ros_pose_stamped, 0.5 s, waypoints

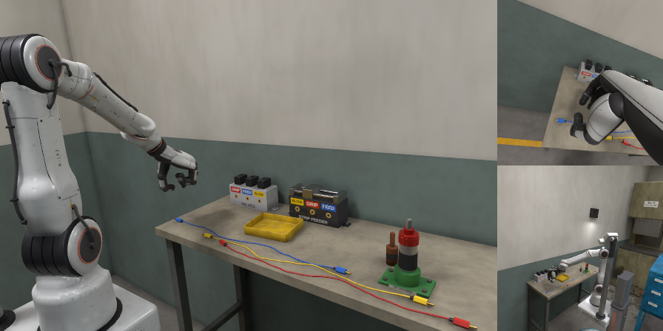R 553 212 995, 8 24 -97, 95 -31 0, 11, tips 24 43 155, 25 89 157, 9 62 106, -14 57 94, -30 56 85. Base. Camera -213 -705 1355, 77 59 -24, 59 -80 -8
pose: {position: {x: 0.5527, y: 0.2121, z: 0.9952}, orientation: {x: -0.803, y: -0.582, z: -0.102, w: 0.075}}
gripper: {position: 0.0108}
thumb: {thumb_x: 0.0244, thumb_y: 0.0435, thumb_z: 0.1547}
index: {index_x: 0.0252, index_y: 0.0893, index_z: 0.1566}
middle: {middle_x: 0.0086, middle_y: 0.0618, middle_z: 0.1055}
ring: {ring_x: -0.0141, ring_y: 0.0574, ring_z: 0.0937}
little: {little_x: -0.0304, little_y: 0.0557, little_z: 0.0849}
base: {forward: 0.0000, left: 0.0000, turn_left: 0.000}

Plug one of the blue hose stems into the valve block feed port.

pose: {position: {x: 0.5537, y: 0.2152, z: 0.8940}, orientation: {x: -0.803, y: -0.582, z: -0.103, w: 0.075}}
gripper: {position: 0.0109}
thumb: {thumb_x: 0.0244, thumb_y: 0.0431, thumb_z: 0.1546}
index: {index_x: 0.0251, index_y: 0.0892, index_z: 0.1566}
middle: {middle_x: 0.0085, middle_y: 0.0623, middle_z: 0.1055}
ring: {ring_x: -0.0142, ring_y: 0.0577, ring_z: 0.0941}
little: {little_x: -0.0301, little_y: 0.0553, little_z: 0.0847}
base: {forward: -0.0001, left: -0.0001, turn_left: 0.000}
